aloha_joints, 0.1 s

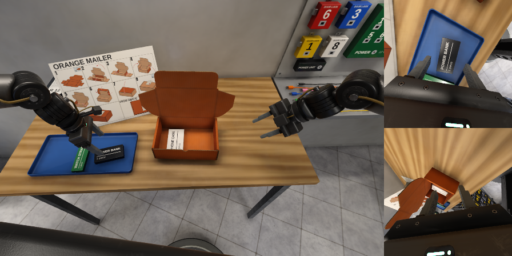R joints 82 46 -96 98 -47 10 10, 554 -186 167, 10 59 -80, -71 -52 -47, 51. L joints 93 63 -121 105 -50 1 -118, 463 405 100, 9 -22 -97, -93 -37 0, 80. Torso joints 857. Base. Head 7 53. Camera 124 8 695, 60 7 -79, 12 -99 0
[1.628, 1.099, -2.113, 1.831, -0.874, 0.020, -2.068, 0.73, 1.425, 0.798, -1.674, 1.709, -0.814, 0.176, 0.179, 0.46, 0.857, 0.000, 0.000, 0.000, 0.122, 0.918]

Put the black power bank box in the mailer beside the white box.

[1.514, 1.061, -2.120, 1.763, -0.774, -0.013, -2.124, 0.68, 1.425, 0.797, -1.674, 1.708, -0.814, 0.177, 0.178, 0.46, 0.857, 0.000, 0.000, 0.000, 0.121, 0.918]
